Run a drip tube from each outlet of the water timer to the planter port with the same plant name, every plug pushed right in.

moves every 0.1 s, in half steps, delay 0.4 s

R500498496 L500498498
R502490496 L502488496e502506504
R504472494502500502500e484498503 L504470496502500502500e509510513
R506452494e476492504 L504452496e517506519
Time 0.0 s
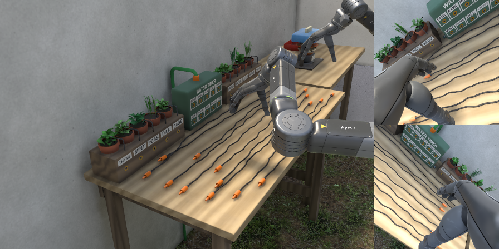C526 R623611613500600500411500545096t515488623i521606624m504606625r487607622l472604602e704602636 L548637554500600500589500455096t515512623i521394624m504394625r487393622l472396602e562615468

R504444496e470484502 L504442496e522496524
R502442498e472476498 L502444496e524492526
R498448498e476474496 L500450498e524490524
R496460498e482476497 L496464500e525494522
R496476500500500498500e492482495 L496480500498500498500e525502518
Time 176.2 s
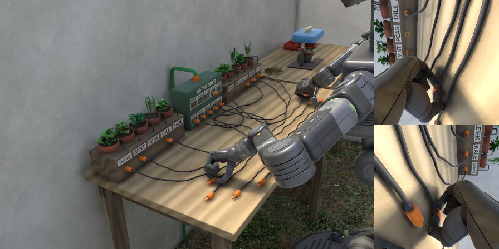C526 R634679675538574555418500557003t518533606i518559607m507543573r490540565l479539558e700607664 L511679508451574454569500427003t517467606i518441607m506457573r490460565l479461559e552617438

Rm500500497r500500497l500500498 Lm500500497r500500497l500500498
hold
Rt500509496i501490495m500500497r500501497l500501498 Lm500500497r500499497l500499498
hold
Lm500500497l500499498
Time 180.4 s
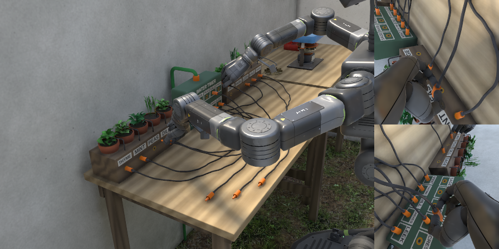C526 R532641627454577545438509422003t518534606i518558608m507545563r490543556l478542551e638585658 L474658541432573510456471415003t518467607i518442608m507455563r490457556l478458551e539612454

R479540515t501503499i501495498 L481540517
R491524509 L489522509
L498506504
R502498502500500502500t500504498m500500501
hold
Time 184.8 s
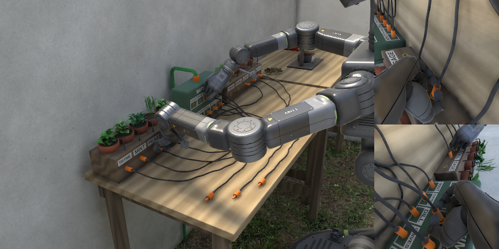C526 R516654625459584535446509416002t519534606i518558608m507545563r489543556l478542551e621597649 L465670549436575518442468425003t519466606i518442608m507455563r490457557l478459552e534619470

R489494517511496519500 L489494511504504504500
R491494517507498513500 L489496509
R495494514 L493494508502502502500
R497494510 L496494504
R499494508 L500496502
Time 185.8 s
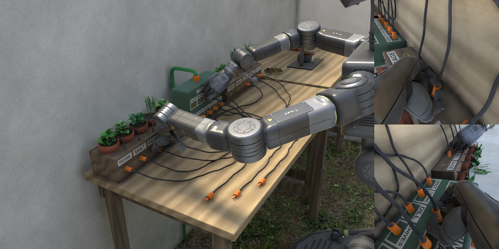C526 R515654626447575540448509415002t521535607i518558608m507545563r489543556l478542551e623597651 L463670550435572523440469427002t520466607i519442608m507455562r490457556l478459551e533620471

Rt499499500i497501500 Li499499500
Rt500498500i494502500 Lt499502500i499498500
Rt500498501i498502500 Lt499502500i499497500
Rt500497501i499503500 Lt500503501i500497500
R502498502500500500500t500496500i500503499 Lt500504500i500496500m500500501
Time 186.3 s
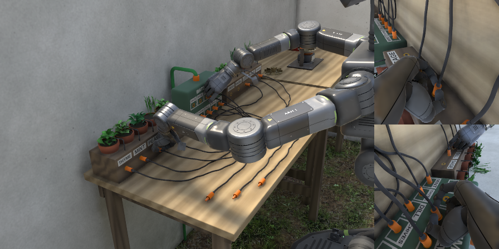C526 R515653627447575540448509415003t521534606i522558608m507545563r489543556l478542551e623597651 L463670550435572523440469427003t521467607i519442608m507455562r490457556l478459551e533620471

Rt500498500 Lt499501499i500497499m500501505r500500503l501502502
Ri500501500 Lt498500499m500501506r500502506l501502505
Rl500500501 Li499499500m500500506r500504505l500501504
R506498500 L506498498500498500500m500500506r500502505l500500503
R510500495 L510498495m500501505r500501505l500499503
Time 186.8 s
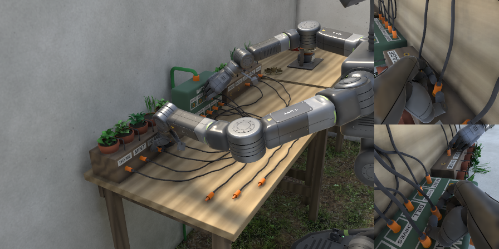C526 R514653627446574540448509415008t521530607i518562607m507545563r489543556l478542551e623597651 L463670551435572523440469427010t520471607i519437608m507455563r490457556l478459551e533620471

R515500491500502500500 L515500491r500499503
R517500489500504500500e502484500 L515500491500498502500m500500502r500500502l500500502e505492482
R517498489m500500501 L515500491
R517500487500502500500t498500500i500501500m500499505r500499502l501498503 L515498491500496502500l500500501
R515500489500502500500t497500500m500498507r501497504l500499503 L513500493500498500500l501500501
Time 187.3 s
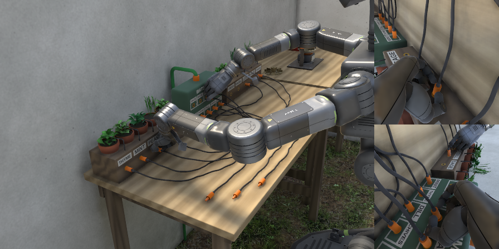C526 R515654626446574540448509415009t521530607i518563608m507545563r489543556l478542552e624597651 L464670550434572522440469426009t518471606i518436608m507457573r490460565l478460557e534620470

Rm500499507r501497505l500499504 L508498497
Rm500500506r500499505
Rt499500500r500500504 Ll500501501
Rm500500503r500501503l501500502
Rt499503499i500497500r500500503l501499503 Lt499497500i500503500
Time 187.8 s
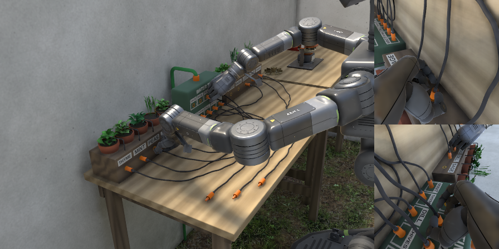C526 R518654624447574542446509416008t519530607i518564608m507543569r490540560l478540555e625594652 L467671548434572521442468425010t518471606i518436608m507456574r490460566l479460559e535619466

R506500502t499505499i500495500l501499503 Lt500495500i501505500
R506500506t500505500 Li501505500
R506500506t500503500i501495500 L500498500t500497500i501505500
Ri500495500 Li501505500
Rt500501500i501495500 Lt499499500i500505500
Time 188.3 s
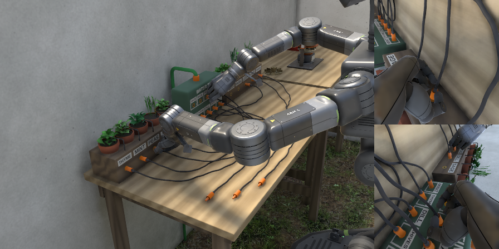C526 R518654624448574542446509416006t518531606i518562608m507543574r490540566l479539558e625594652 L467671548434572521442468425007t517469606i518437608m507456574r490460566l479461560e535619465

Rt500502500i501495500 Lt500498500i500505500
R500498500t500503500i500500499 Lt500497500i500501500
Rt500501499i500497498 L500496502t500499499i500503498
R496498502t501506497i501493496m500500498r500500497l500501498 L496496504t501495497i502507496m500500498r500500498l500499498
R492496505t501509495i502489494m500500497l500500497 L493496508t501491495i502511494m500500497r500500497l501500497
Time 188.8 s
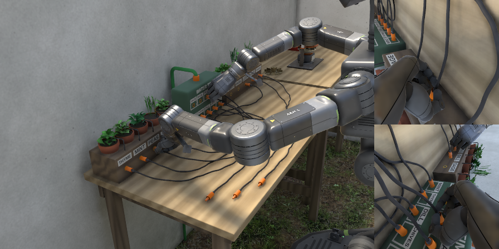C526 R519654625448574542446509416000t517535607i519555608m507543574r490540566l479539559e626594652 L466671548434572521442469425000t517465607i519445609m507456574r490460566l479461560e535619466

R489496509t501511494i502489493m500500497r500500497l501500497 L489496511t501489494i502512493m500500497l501500497
R485496515i502489494m500500497r500500497l501500498 L487496515m500500497r500500497l501500497
R482496521m500500497r500500497l501501498 L483494519t500490495i500510494m500500497r500500497
R478496523t499510495m500500497r500500497l500500498 L478492523m500500497r500500497l500500498
R478496525 L476494522m500500497r500500497l500500498
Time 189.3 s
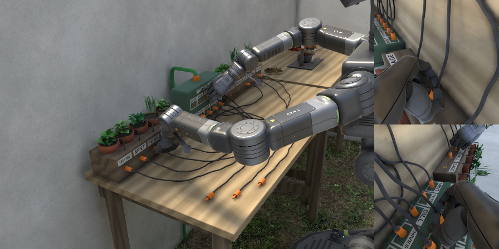C526 R518655624448574542446509416000t519536606i519554608m507543572r490540564l479539557e625594652 L466671548434572521442468425000t519464606i521447608m507456572r490460564l479461558e535619466

R478496525m500500497r500500497l500500498 L476492522
Lt500490497m500500497r500499497l500499498
R485500519m500500497r500501498l500501498
Lm500500497l500499498
L483490517i502510496m500499498r499499499l500499499
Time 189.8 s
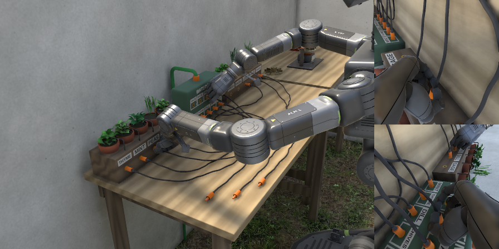C526 R517654625447574542446509416000t520537605i521554607m507543568r490540560l479539554e623596651 L465671548434573521442468425000t519464604i519447606m507456567r491460559l479461554e534620470

Rm500501498r499501499l500501499
R489498517t498508497i499491496m500501500l500501500 L485490515t500492498i502508497r499499500
R493498512t498502500i499498498m500500504r500500502l500500503 L491492509t499498501i500499500m500499503r500500503l501501503
R497498508t498494503i499508501m499501507r500499506l501498507e502486500 L500496504t498506503i498491501m500500506r500499506l501502507
R504496502t498492502i498512501m500500505l500499505 L506498498t496509503i495488502m500502509r500501507
R506496496t498490503i498512502m500500506l500500502 L508498497t496510503i497489501m499501508r500500504
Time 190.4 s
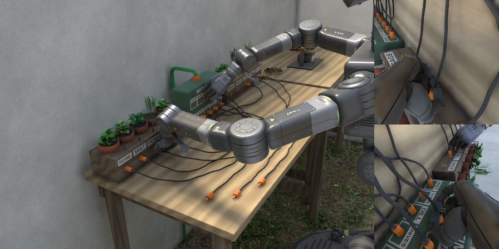C526 R516654625448574541446509416000t520537604i521554607m507544563r490541557l478541551e623596651 L465671549434572521442468425000t519463604i520447606m507455563r490459557l478459551e534620470

Rt499494501m500499505r500500502l500500502 Li498495500r500500502l500500502
R508490495t500499500i500501500r500500502 L510490495t500502500i499499500m500500502r500500502
R515476493i500499500r500500502l501499502 L515474493t501500500
R517466491r500500502 L517464491
R517462491 L517462491t500499500r500501501
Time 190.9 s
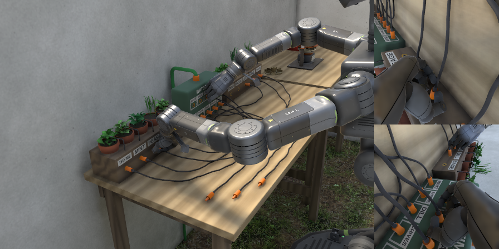C526 R516654626448574542446509417010t518529606i518565607m507544571r490540563l478540557e624594651 L464671549434572521442468425010t517471606i518436608m506457572r490459564l479461558e534620468

R519464489 L519464489
R523466486 L523466486
R527474482 L529474482
R531490480e514484505 L534490478
R527502484e512490505 L529502484
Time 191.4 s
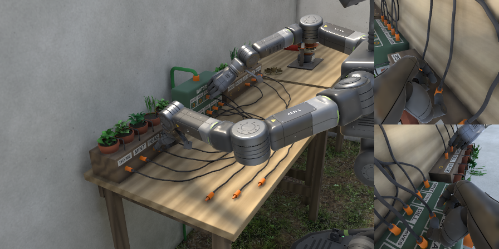C526 R519648623447574542446509416011t518528606i517566608m506543574r490540566l479539560e627590652 L468666547434572521442468425012t517472607i518434608m506457574r490460566l479461559e536617463

R517502491e502494500 L517504491
hold
hold
hold
hold
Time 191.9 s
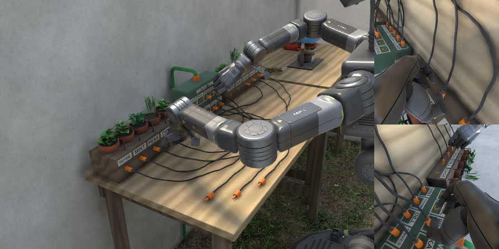C526 R525645619447574542446509416011t518528606i517566608m506543574r490540566l479539560e630586654 L474662542433572521442468425011t517472607i518434608m506457574r490460566l479461559e539615456

hold
hold
L502496500
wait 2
R504492498e500510502 L504490500
R504480498e504518504 L504478500e504496502
R504464500e508518505 L504462500502500502500e508494505
R504448500500500502500e508510501 L504450500e509490509
